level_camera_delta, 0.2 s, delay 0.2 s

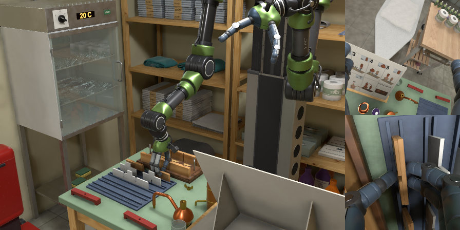R -65 800 1443, -10 99 -13, -61 -17 -78, 12, tips 0 -16 146, 12 14 147, -12 13 147. L 200 216 1060, -47 59 -66, -88 -28 38, 126, tips 0 75 145, 12 -74 147, -12 -74 147. Base. Camera 1626, -1 36 93, 100 2 0

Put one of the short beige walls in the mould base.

R501499500500500500488t500504499i500494500m500496499 L500500500i500500500m500500500 B500500500
